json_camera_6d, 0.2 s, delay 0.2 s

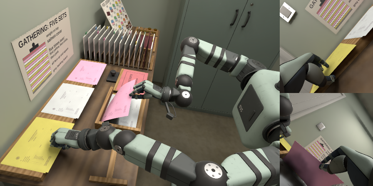R -30 8 762, -88 28 38, -45 -73 -51, 0, tips 13 32 105, 14 43 105, 5 37 58, -8 34 51. L -274 174 652, -60 57 56, 79 54 29, 16, tips 12 -19 104, 13 -60 105, 5 -37 63, -8 -34 55. Base. Camera 610, 11 -77 -63
{"right": {"position": [-0.030, 0.008, 0.762], "rotation": [-0.133, 0.619, -0.774, -0.450, -0.734, -0.509], "gripper": 0.000, "thumb": [0.013, 0.032, 0.105], "index": [0.014, 0.043, 0.105], "middle": [0.005, 0.037, 0.058], "ring": [-0.008, 0.034, 0.051]}, "left": {"position": [-0.274, 0.174, 0.652], "rotation": [0.135, -0.618, 0.774, 0.792, 0.537, 0.290], "gripper": 0.016, "thumb": [0.012, -0.019, 0.104], "index": [0.013, -0.060, 0.105], "middle": [0.005, -0.037, 0.063], "ring": [-0.008, -0.034, 0.055]}, "base": [0.000, 0.000, 0.000]}

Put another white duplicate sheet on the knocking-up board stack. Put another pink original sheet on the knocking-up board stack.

{"right": {"position": [-0.009, 0.066, 0.801], "rotation": [-0.131, 0.616, -0.777, -0.523, -0.709, -0.473], "gripper": 0.000, "thumb": [0.014, 0.038, 0.102], "index": [0.015, 0.039, 0.104], "middle": [0.005, 0.037, 0.058], "ring": [-0.008, 0.034, 0.051]}, "left": {"position": [-0.275, 0.166, 0.647], "rotation": [0.135, -0.616, 0.776, 0.791, 0.538, 0.290], "gripper": 0.016, "thumb": [0.012, -0.019, 0.104], "index": [0.013, -0.060, 0.105], "middle": [0.005, -0.037, 0.063], "ring": [-0.008, -0.034, 0.055]}, "base": [0.000, 0.000, 0.000]}
